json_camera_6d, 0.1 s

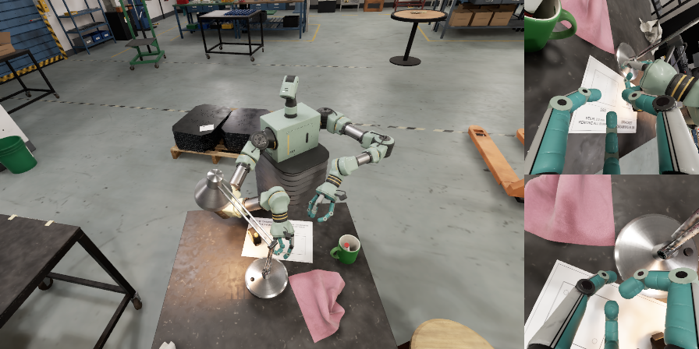R 92 324 1018, 14 98 15, -94 8 34, 10, tips 0 0 147, 17 9 109, -17 10 109. L 220 172 1065, -50 86 -7, -42 -31 -85, 36, tips 0 26 147, 22 -13 147, -22 -13 147. Camera 1819, -6 -75 -66
{"right": {"position": [0.092, 0.324, 1.018], "rotation": [-0.322, 0.191, -0.927, -0.937, 0.077, 0.341], "gripper": 0.010, "thumb": [0.000, 0.000, 0.147], "index": [0.017, 0.009, 0.109], "middle": [-0.017, 0.010, 0.109]}, "left": {"position": [0.220, 0.172, 1.065], "rotation": [0.759, 0.396, -0.517, -0.419, -0.311, -0.853], "gripper": 0.036, "thumb": [0.000, 0.026, 0.147], "index": [0.022, -0.013, 0.147], "middle": [-0.022, -0.013, 0.147]}}

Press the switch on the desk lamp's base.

{"right": {"position": [0.102, 0.333, 1.020], "rotation": [-0.181, 0.176, -0.968, -0.983, -0.017, 0.181], "gripper": 0.010, "thumb": [0.000, 0.000, 0.146], "index": [0.016, 0.010, 0.108], "middle": [-0.017, 0.010, 0.109]}, "left": {"position": [0.220, 0.172, 1.065], "rotation": [0.759, 0.397, -0.516, -0.418, -0.311, -0.853], "gripper": 0.036, "thumb": [0.000, 0.025, 0.147], "index": [0.022, -0.014, 0.147], "middle": [-0.022, -0.013, 0.147]}}
